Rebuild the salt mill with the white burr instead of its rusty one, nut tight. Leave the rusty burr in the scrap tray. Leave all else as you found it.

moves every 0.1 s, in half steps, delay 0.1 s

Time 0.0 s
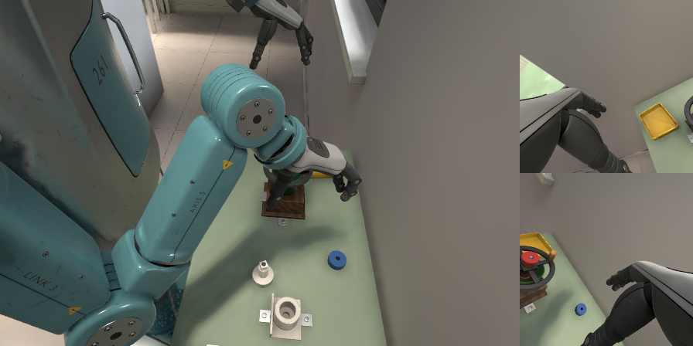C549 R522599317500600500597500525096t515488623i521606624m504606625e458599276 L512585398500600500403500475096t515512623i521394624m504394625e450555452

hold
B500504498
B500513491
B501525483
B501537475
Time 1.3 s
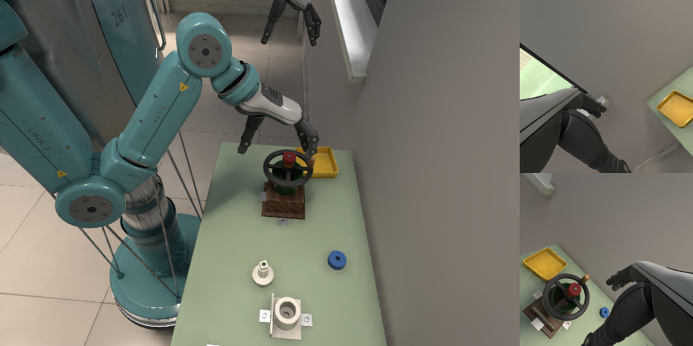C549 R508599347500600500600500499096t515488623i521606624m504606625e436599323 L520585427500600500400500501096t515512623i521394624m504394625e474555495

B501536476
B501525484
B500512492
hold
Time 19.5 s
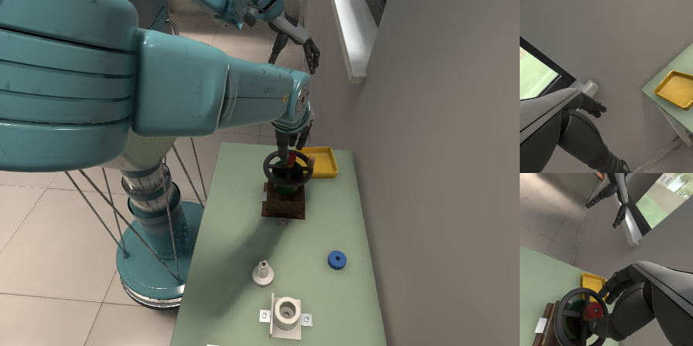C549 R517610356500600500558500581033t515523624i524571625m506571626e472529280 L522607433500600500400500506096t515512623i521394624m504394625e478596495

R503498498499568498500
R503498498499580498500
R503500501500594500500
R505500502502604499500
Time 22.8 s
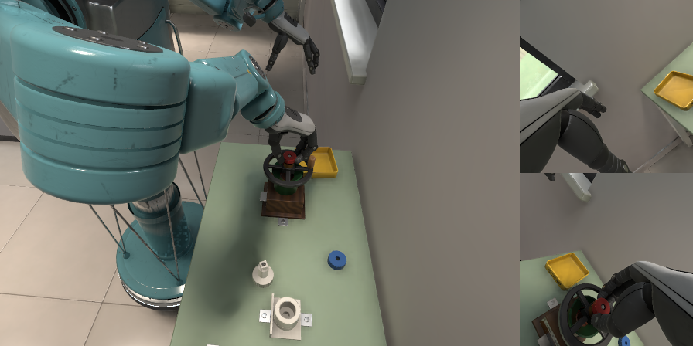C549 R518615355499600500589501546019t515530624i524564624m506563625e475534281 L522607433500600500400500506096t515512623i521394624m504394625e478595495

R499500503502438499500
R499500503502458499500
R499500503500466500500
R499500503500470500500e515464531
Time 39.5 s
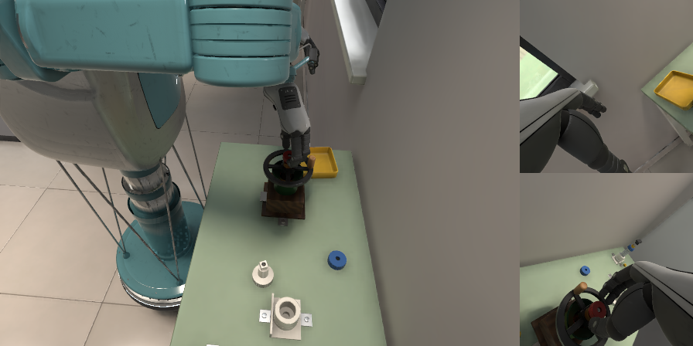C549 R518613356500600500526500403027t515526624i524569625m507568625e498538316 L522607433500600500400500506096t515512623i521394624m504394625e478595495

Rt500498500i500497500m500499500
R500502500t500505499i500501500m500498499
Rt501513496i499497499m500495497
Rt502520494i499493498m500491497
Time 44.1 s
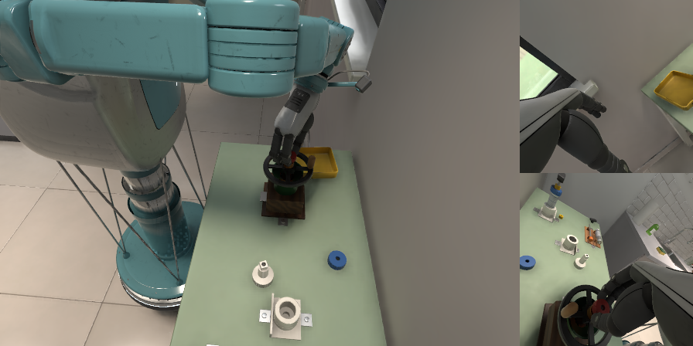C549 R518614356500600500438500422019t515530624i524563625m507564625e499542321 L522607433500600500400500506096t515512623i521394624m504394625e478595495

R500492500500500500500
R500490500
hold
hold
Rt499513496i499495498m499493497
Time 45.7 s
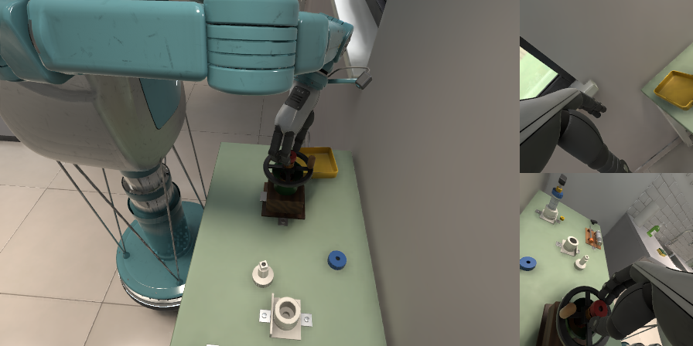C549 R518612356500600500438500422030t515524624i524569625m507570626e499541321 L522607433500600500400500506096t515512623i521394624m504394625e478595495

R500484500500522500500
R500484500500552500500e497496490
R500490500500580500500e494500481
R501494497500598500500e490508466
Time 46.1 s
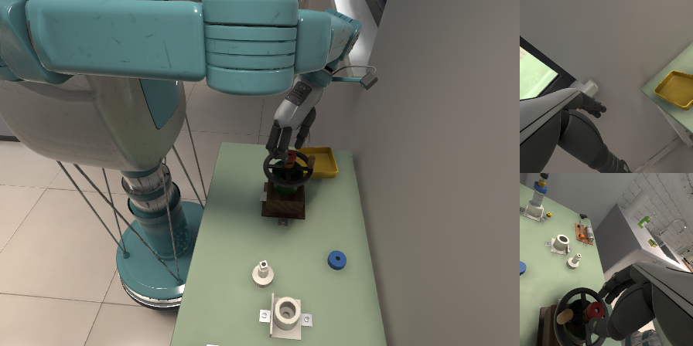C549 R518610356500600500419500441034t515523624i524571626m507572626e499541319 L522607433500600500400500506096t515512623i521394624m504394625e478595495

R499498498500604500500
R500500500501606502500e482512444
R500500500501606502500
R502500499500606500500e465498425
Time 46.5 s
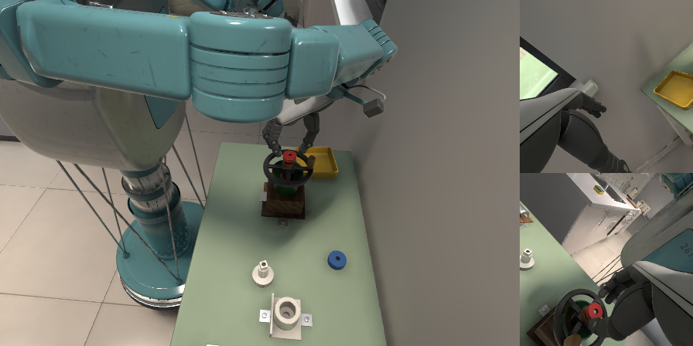C549 R518609356500600500401500514034t515523624i524571626m507572626e495543307 L522607433500600500400500506096t515512623i521394624m504394625e478595495

R499500498500606500500
R499500498500606500500
R500500500500606500500e442488420
R500500500500606500500
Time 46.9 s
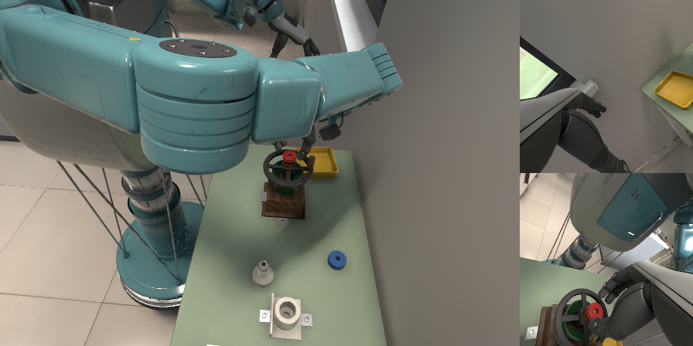C549 R518609356500600500440500580034t515523624i524571626m507572626e485542291 L522607433500600500400500506096t515512623i521394624m504394625e478595495

R498500501502604499500e441470439
R499500498502598499500
R500498500500590500500
R501498502501576502500e478448494
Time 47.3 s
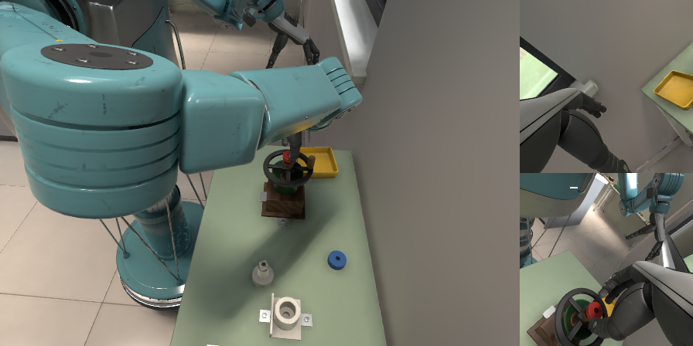C549 R518609355500600500509500600034t515523624i524571626m507572626e474535281 L522607433500600500400500506096t515512623i521394624m504394625e478595495

R499498503503558501500
R498500501502548499500
R499502498500544500500e499452519
R498500501501542502500e496492500
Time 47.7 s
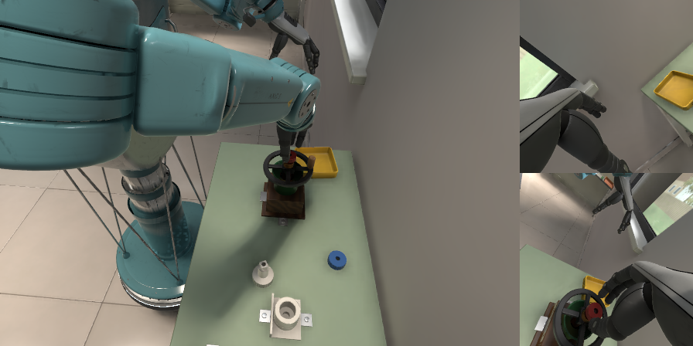C549 R518609356500600500553499585034t515523624i524571626m507572626e473523283 L522607433500600500400500506096t515512623i521394624m504394625e478595495

R497500504499552503500e489546472
R500500500500568500500e492582465
R505500497499580498500e504576482 Le498500501
R506496499499592498500
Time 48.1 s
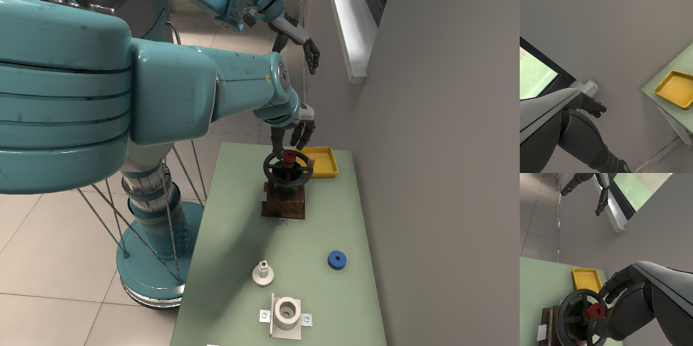C549 R517610356499600500581501559034t515523624i524571626m507572626e472535279 L522607433500600500400500506096t515512623i521394624m504394625e478595495

R503498501500602500500
R503500501502606499500e567512566
R502500499499606498500
R500500500497608499500e572500593
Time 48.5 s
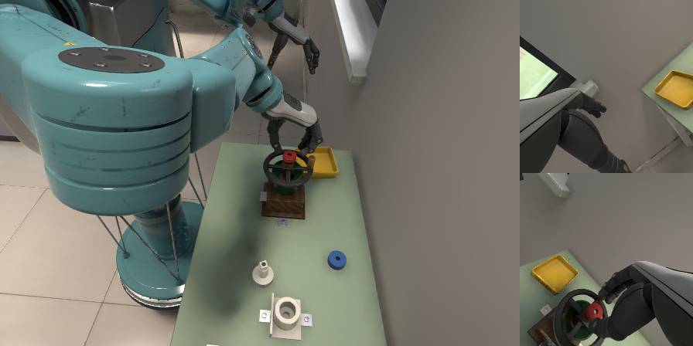C549 R518609356500600501599500490034t515523624i524571626m507572626e484539290 L522607433500600500400500506096t515512623i521394624m504394625e478595495

R498502501498608501500e562504591
R500502500498608501500e551498591
R498504501498604501500e539476586
R500508500498588501500e527468577
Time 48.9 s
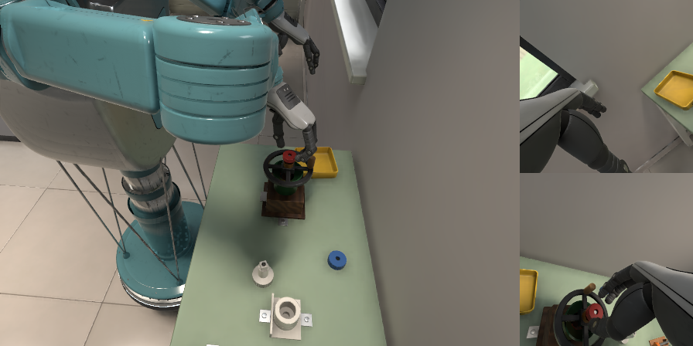C549 R518609356500600501563501423034t515523624i524571626m507572626e495538309 L522607433500600500400500506096t515512623i521394624m504394625e478595495

R500516500498570501500t500503500i500496500m499496500e517480555
R500520500500540500500t500509500i500494500m499491500
R500520500500514500500t500511500i500494500m500489500
R499514498t500505500i500494500m500494500
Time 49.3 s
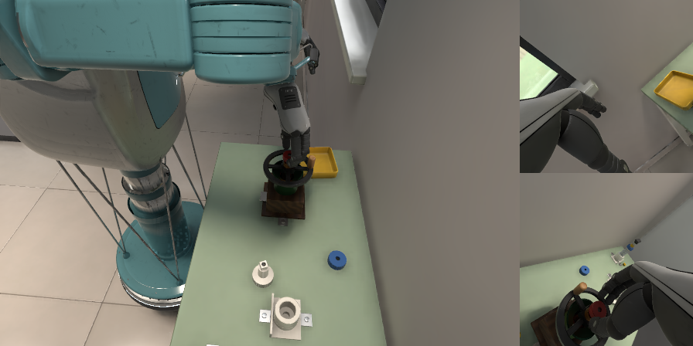C549 R518613356500600500526500403025t515527625i524567626m506566626e498537316 L522607433500600500400500506096t515512623i521394624m504394625e478595495

Rt500501499i500498499m500499499
Rt500508497i499496498m500496497
Rt501516495i499494498m500493496
R500502500t501515496i499495499
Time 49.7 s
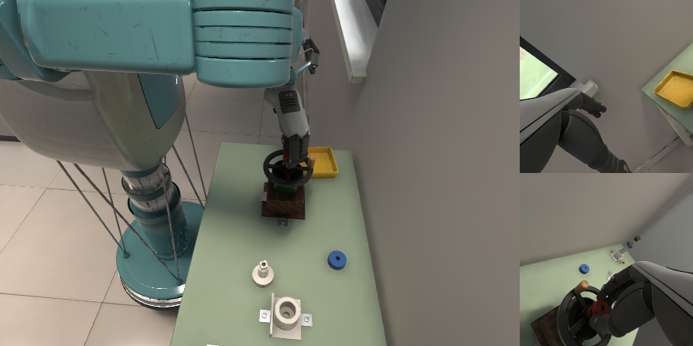C549 R518614356500600500526500403021t516528624i524563625m507564625e498537316 L522607433500600500400500506096t515512623i521394624m504394625e478595495

Rt501515496i499495499
R500500500500498500500t501517495i499494498m499492497
R500500500500486500500t501519494i499493498m499491497
R500500500500468500500t500516495i499494498m499492497
R499500498500440500500t500513497i499496499m500494498
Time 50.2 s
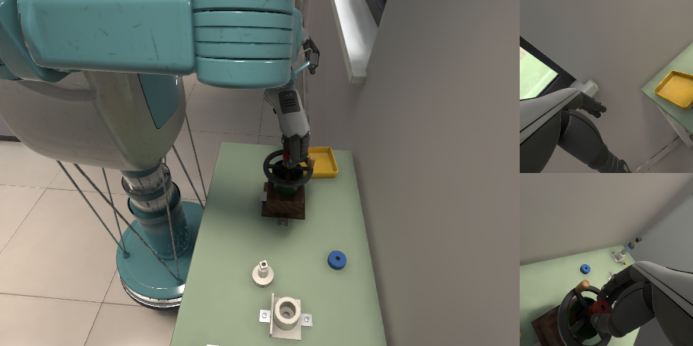C549 R518614356500600500533500406019t516529624i524563625m506564625e497537315 L522607433500600500400500506096t515512623i521394624m504394625e478595495

R501502497500416500500e481474458
R501500497500400500500t500514496i499495499m500493498
R500500500500394500500t500516495i499494498m500493497e462472427
R500502500500392500500t500518494i499493498m500492497
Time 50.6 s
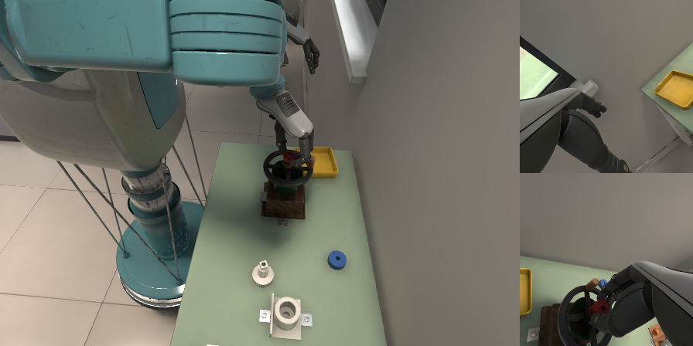C549 R518614356500600500582500443019t516529624i523563625m506564625e492531304 L522607433500600500400500506096t515512623i521394624m504394625e478595495

R500502500502392499500t500519494m499491497e438512402
R499500498502392499500t501519494e425530391
R501500497500392500500
R501502497500390500500
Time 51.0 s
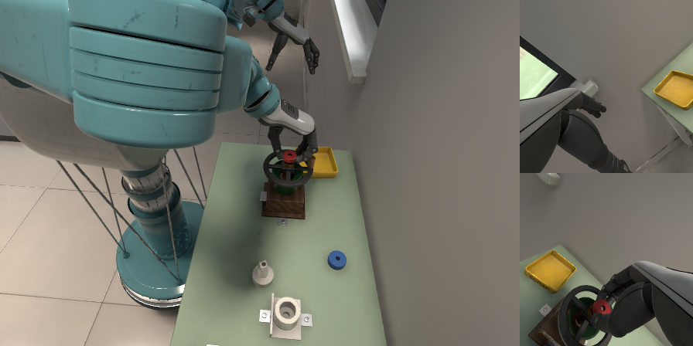C549 R518614356500600500598500518019t515530624i524563625m506564625e478533285 L522607433500600500400500506096t515512623i521394624m504394625e478595495

R500502500501396502500e469448485
R502500499503422501500
R503500498503452501500
R502500499502466499500e509466525
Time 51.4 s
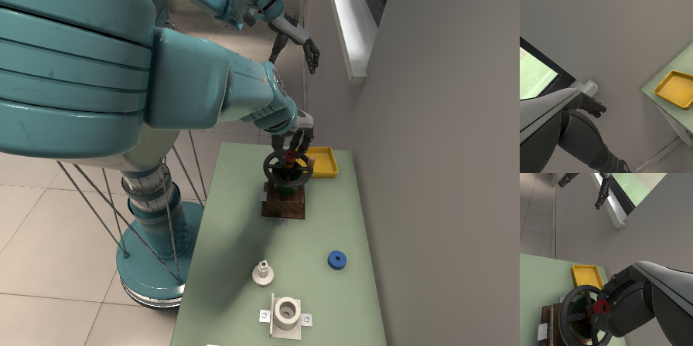C549 R518614356500600500567500574019t515530624i524563625m505564625e475523286 L522607433500600500400500506096t515512623i521394624m504394625e478595495

R502500499500470500500t500515495i499494498m500492496e507488512
R503502498500470500500t500513496i499495498m501492497e504504503
R503502501500470500500t500512497m501493497
R503500501499464498500t500513496
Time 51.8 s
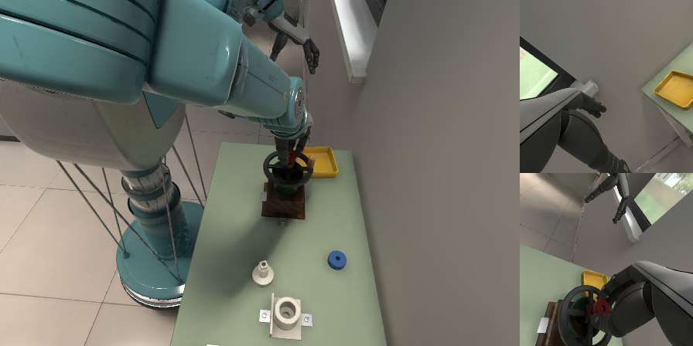C549 R518614356500600500549500587019t515529624i523563625m506564625e476523286 L522607433500600500400500506096t515512623i521394624m504394625e478596495

R502500499500448500500t500516495i500494499m499492497e492594461 Le499500498
R502500499500434500500t500518495m499491497e499602473
R502500499500422500500t500519494i499493498
R502500499500408500500
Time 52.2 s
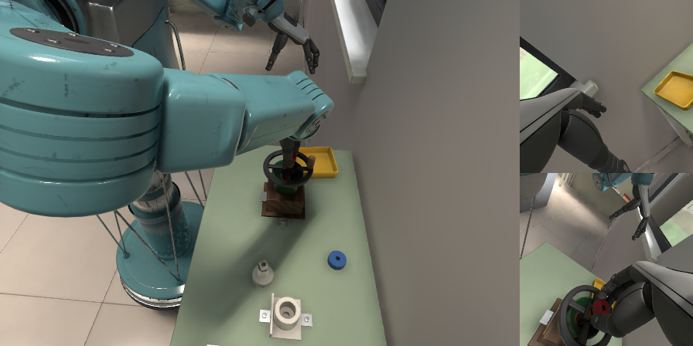C549 R518614356500600500512500599019t515530624i524563625m506564625e476541281 L522607433500600500400500506096t515512623i521394624m504394625e478596495

R502500499500396500500m500490496e554534552
R503500501500390500500
R501500502500390500500e563514580
R501500502500390500500
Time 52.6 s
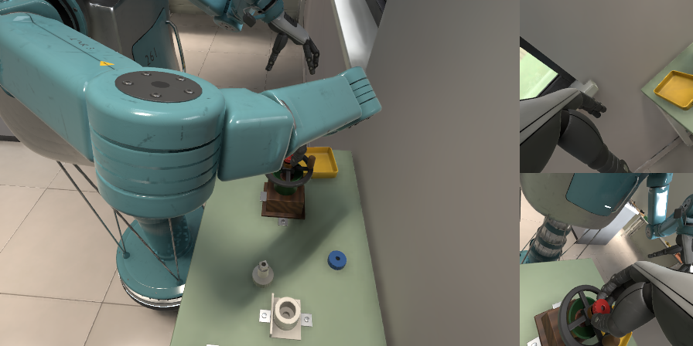C549 R518614356500600501441500581019t515530624i524563625m507564625e488547294 L522607433500600500400500506096t515512623i521394624m504394625e478596495

R501500502500390500500e551504586
R500500500499390498500e542490584
R500498500497390499500
R500498500497390499500e525484569
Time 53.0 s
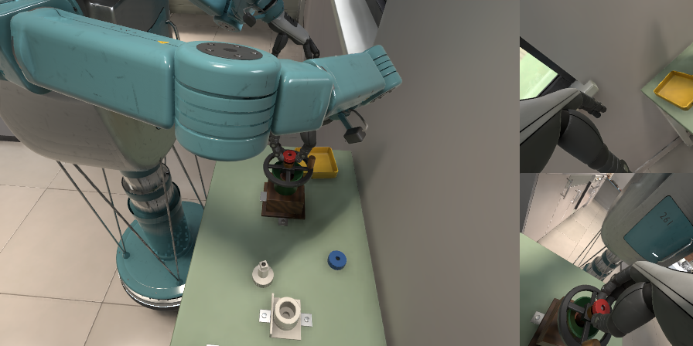C549 R518614356500600502401500514019t515530624i524563625m507564625e496546311 L522607433500600500400500506096t515512623i521394624m504394625e478595495

R500500500497392499500
R500498500497396499500
R500498500497406499500e507484528
R500498500499430498500
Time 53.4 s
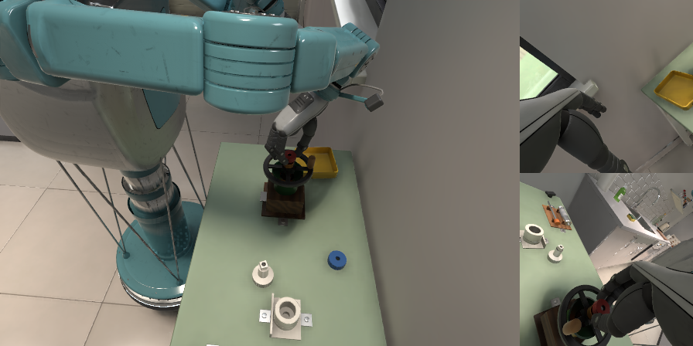C549 R518614356499600501419500442019t515530624i524563625m507564625e499543320 L522607433500600500400500506096t515512623i521394624m504394625e478596495

R500498500499456498500
R500496500497480499500
R500494500497494499500t501517495i499494498
R500492500t500512497i499496499m499493497
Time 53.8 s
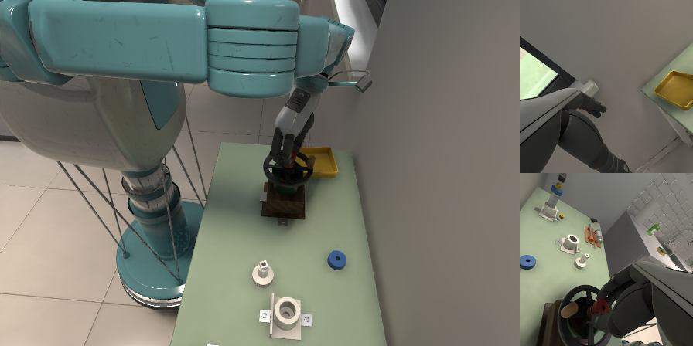C549 R518613356499600500437500422019t515530624i524563625m507564625e499542321 L522607433500600500400500506096t515512623i521394624m504394625e478596495

R499492498
hold
Rt501513496
hold
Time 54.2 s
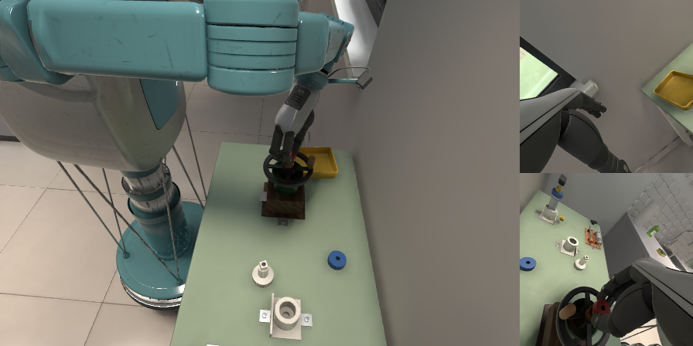C549 R518612356499600500438500422019t515529624i524563625m506564625e499541321 L522607433500600500400500506096t515512623i521394624m504394625e478596495

hold
R500488500
R500478496500506500500
R502474478500524500500e493484479
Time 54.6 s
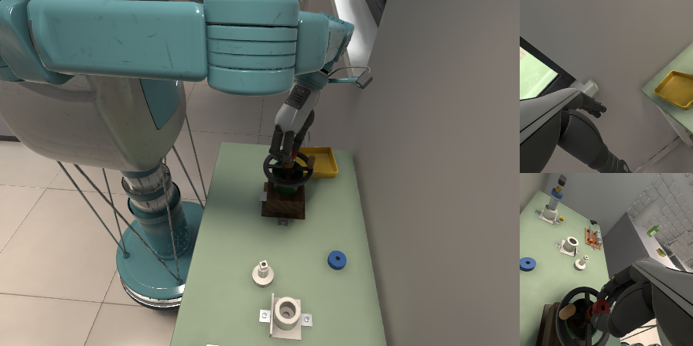C549 R518611356499600500437500422019t515529624i524563625m506564625e499540320 L522607433500600500400500506096t515512623i521394624m504394625e478596495

R504480461500544500500e488490463
R505488447500560500500e482496448
R505496440500568500500e479502441
R506502437500572500500e478510441
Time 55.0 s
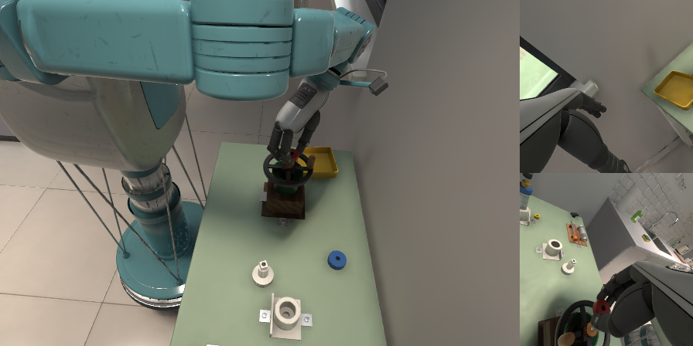C549 R519607347500600500414500448019t515530624i524563625m506564625e496539310 L522607433500600500400500506096t515512623i521394624m504394625e478596495

R505512435500574500500t500514496i499495499m500492497e476516440
R505530435500574500500t501516495i499494498m500491496e471522440
R505548440500570500500t501518494i499493498m500490496e474530450
R504568450500558500500e479540462
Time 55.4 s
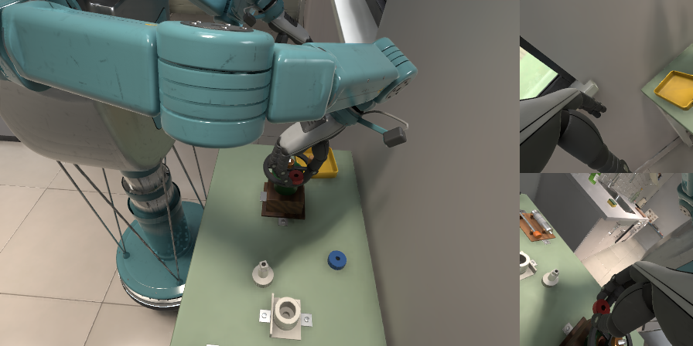C549 R520611333500600500400500500019t515530624i524563625m506564625e490544298 L522607433500600500400500506096t515512623i521394624m504394625e478596495

R504580461500544500500e487546477
R501588474500530500500e493546492
R500588484500520500500e500546504
R500590491500512500500
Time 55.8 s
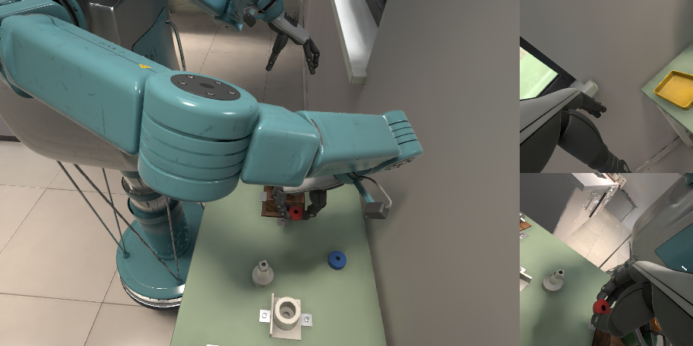C549 R521629326499600501405499530019t515530624i524563625m506564625e488553296 L522607433500600500400500506096t515512623i521394624m504394625e478595495

R502588495499508498500
R501574497
R499558498
R500540500t500515496i499495499m500491497
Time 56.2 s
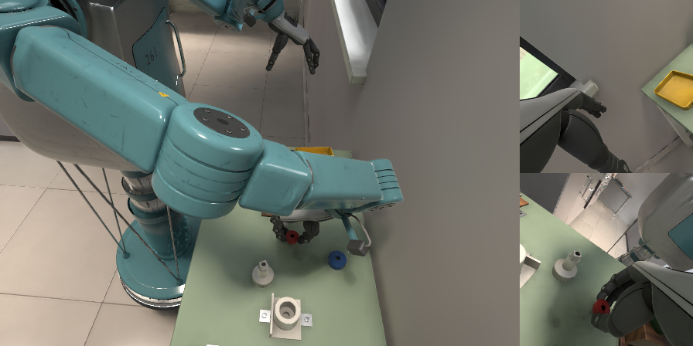C549 R521646325500600500406499535019t515530624i524563625m506564625e489564300 L522607433500600500400500506096t515512623i521394624m504394625e478596495

R500524500t500512497i500496499m500492497
R500510500500500500500
hold
Rt501514496i499495499m499491497
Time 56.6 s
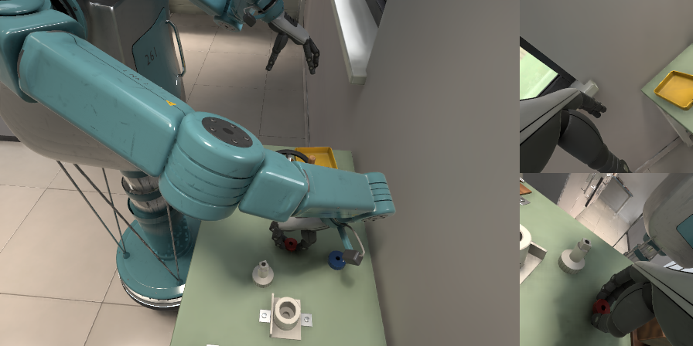C549 R521650325500600500406500535019t515529624i524563625m507564625e489566301 L522607433500600500400500506096t515512623i521394624m504394625e478596495

Rt501517495i499494498m499491496
Rt501513496i499496498m499492497
Rt500504499i500499499m500497499
Rt500499500i500501500m501501500
R500502500t500498500i500501500m501502500
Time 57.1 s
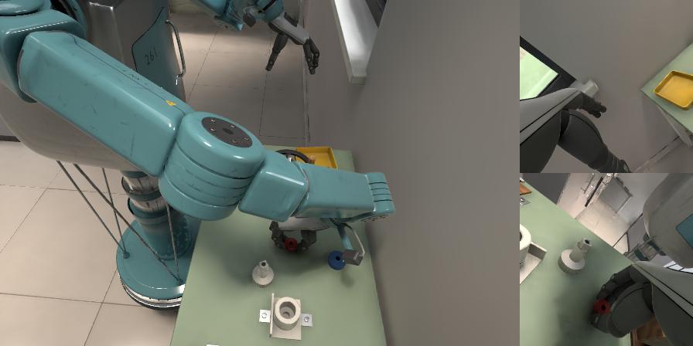C549 R520650325500600500406500535020t515529624i525564625m506565625e489566301 L522607433500600500400500506096t515512623i521394624m504394625e478596495

Rt500498500i500502500m500502500
Rt500497500i500503500m500502500
Rt500495500i500505500m500504500
Rt500494500m500505500
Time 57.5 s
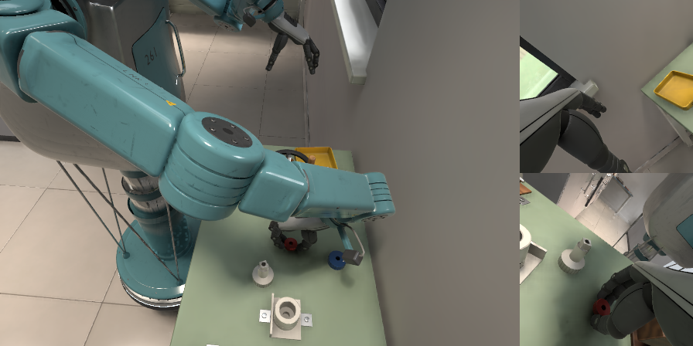C549 R521650325500600500406500535025t515527624i525567625m506567625e489566301 L522607433500600500400500506096t515512623i521394624m504394625e478596495

Ri500502500
Rt500495500m500503500
R500500500t500493500i500503500m500505500
R500488500t500494501
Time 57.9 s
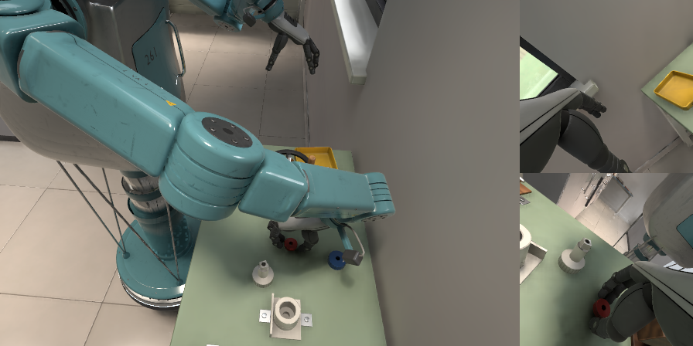C549 R521650325500600500406500535034t515522623i525569625m506572625e489566301 L522607433500600500400500506096t515512623i521394624m504394625e478596495

R500472500t500495501i499504500m500504500e501476490
R501448502t500501501m500500501e499460482
R501426502500502500500m500498500e495454475
R499414503500506500500t500503500e491452471
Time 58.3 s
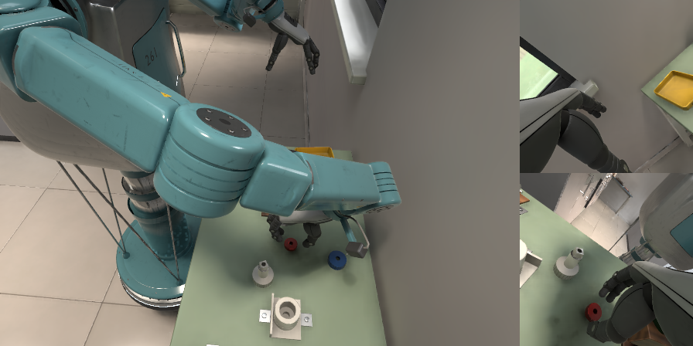C549 R521640325500600500406500535040t515519625i524573625m506574625e489559297 L522607433500600500400500506096t515512623i521394624m504394625e478596495

R498412505500510500500t500502500e486450471
R499412510501514502500e486454476
R500410516501520502500t500503500i500499501m500498501e485456477
R498412524501532502500i500500501m500499500e481460474
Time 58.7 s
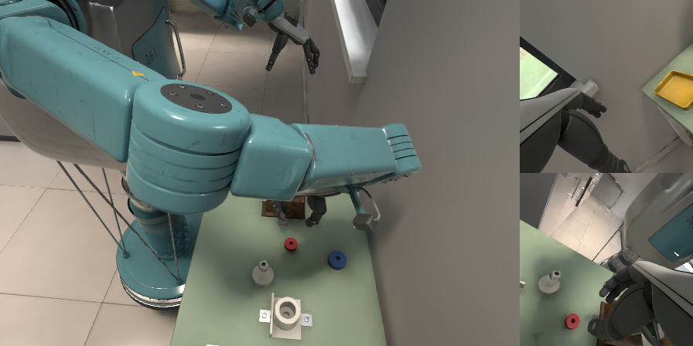C549 R521621327500600500410500545037t515521625i524573625m506573625e486548291 L522607433500600500400500506096t515512623i521394624m504394625e478596495

R497416531500546500500t501508499i500497500m500497499e477462471
R497430540500558500500t500501500i500499500m500499500e472466470
R495448549501566502500t500506499i500496499m500496499e469474469
R494472551501572502500t500498500i500499500m500500501e470480471
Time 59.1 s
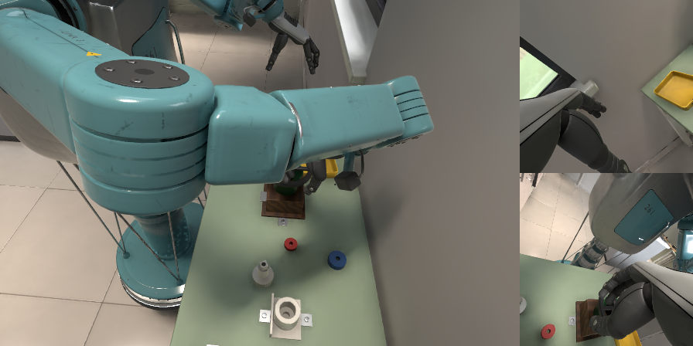C549 R520606335500600500435500576031t515525624i524571625m506570625e480541285 L522607433500600500400500506096t515512623i521394624m504394625e478596495

R497488552500574500500t500498500
R497496552502574499500
R495500553503574501500
R497504552500574500500e477482483
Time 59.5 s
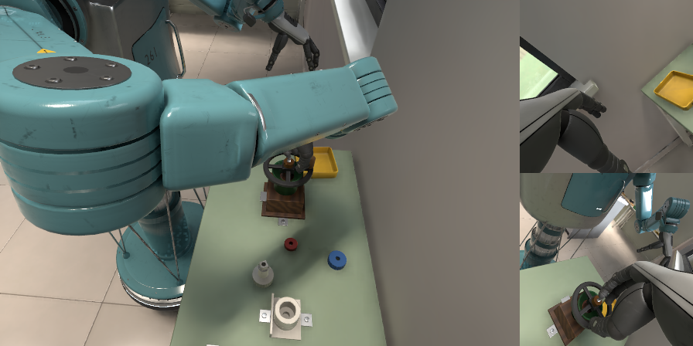C549 R519604346500600500483500599032t515524624i524571625m506571626e473539280 L522607433500600500400500506096t515512623i521394624m504394625e478596495

R496512550500572500500e488470495
R496528541502556499500
R497544527502538499500
R498552513500520500500e509518504
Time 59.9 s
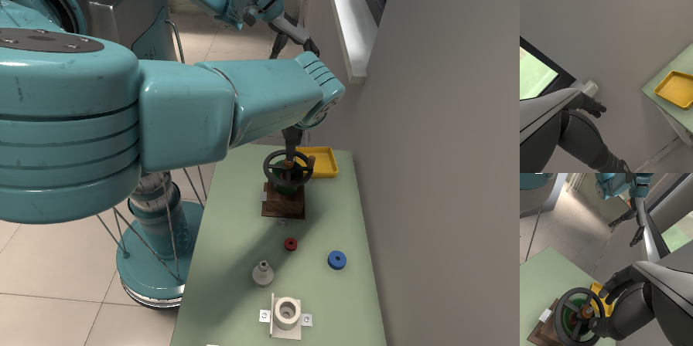C549 R518609355500600500525500597032t515524624i524571625m506571626e473534280 L522607433500600500400500506096t515512623i521394624m504394625e477595495

R500548504t500502500i500497500m500496500
R500538500t500508500i500492500m500491500
R500526500t500511500i500488500m500488499
Rt500510500i500492500m500494499
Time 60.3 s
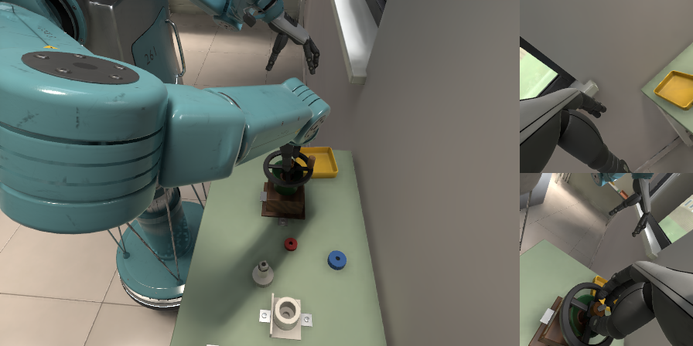C549 R518618356500600500528500596019t515529624i524564626m506563626e475539281 L522607433500600500400500506096t515512623i521394624m504394625e477595495

Rt500503500i500494500m500495500
Rt500503499i500499499m500498499
R500502500t501509497i499496498m500495498
Rt502516494i498494497m499493496
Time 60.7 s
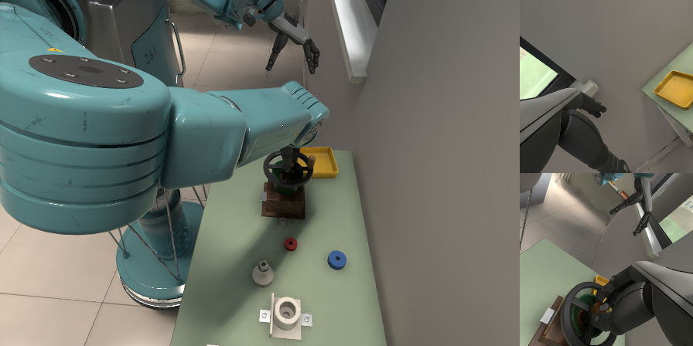C549 R518618356500600500527500596015t515530625i524561625m506561625e475539281 L522607433500600500400500506096t515512623i521394624m504394625e477595495

Rt502516495i498493498
R500498500t501516495i499492498m500492497
R500488500
R500476500i499491497
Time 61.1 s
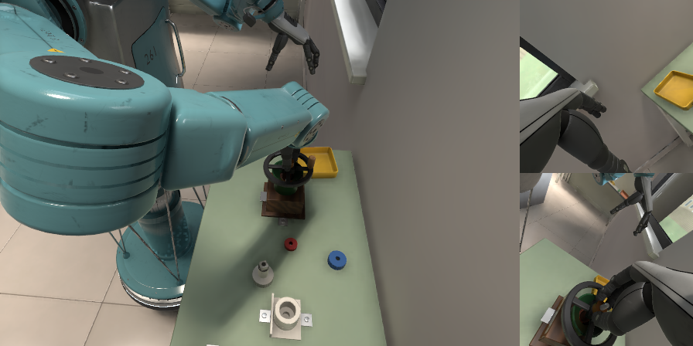C549 R518617356500600500527500596013t515532624i524561625m506560625e475539280 L522607433500600500400500506096t515512623i521394624m504394625e477595495

R500466500
R500460500
R497456499
R494458494
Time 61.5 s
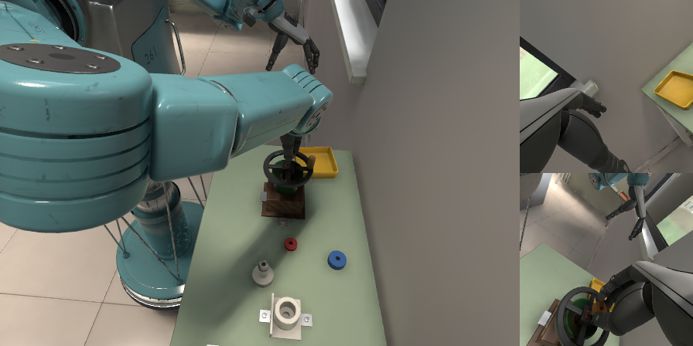C549 R518609356500600500527500596013t515532624i524560625m507560625e472536279 L522607433500600500400500506096t515512623i521394624m504394625e477595495

R481468483
R467482470e458492473
R450490452
R436498439501500502500
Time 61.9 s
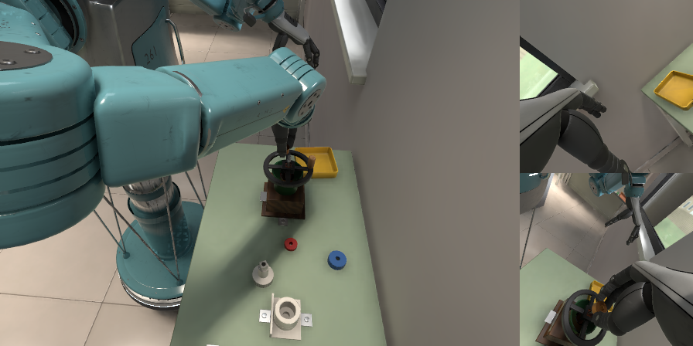C549 R511604349500600500528500596013t515532624i524560625m507560625e463534273 L522607433500600500400500506096t515512623i521394624m504394625e477595495

R428512433t503516495m499492497e400542448
R428530433
R438552443
R450568455
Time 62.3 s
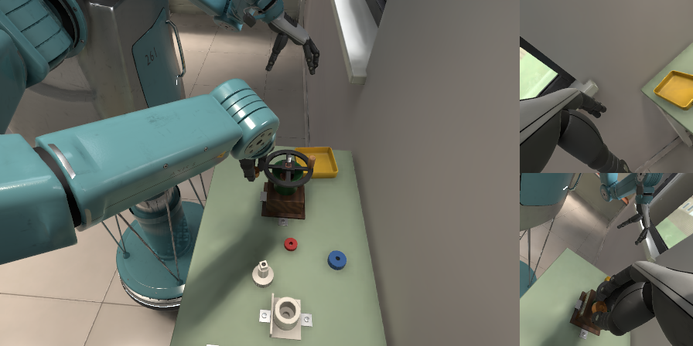C549 R497610336500600501528499596013t516532624i524560625m506559625e443544264 L522607433500600500400500506096t515512623i521394624m504394625e478596495

R464578468
R475584475e480530497
R484586484
R489586488
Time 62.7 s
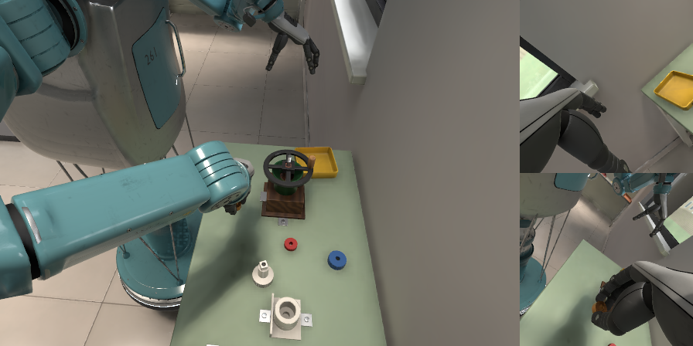C549 R491628330499600501528500596013t516532624i524560625m506559625e439550263 L522607433500600500400500506096t515512623i521394624m504394625e478596495

R493586492
R495584496
R497570499
R500554500
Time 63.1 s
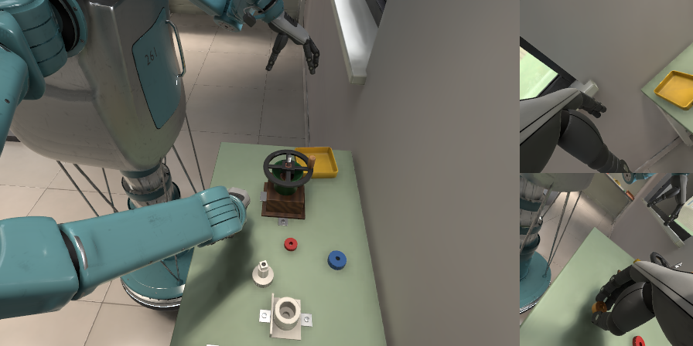C549 R490645329499600500527500596013t516532624i524560625m506559625e445554265 L522607433500600500400500506096t515512623i521394624m504394625e478596495

R500536500
R500522500
R500510500
hold
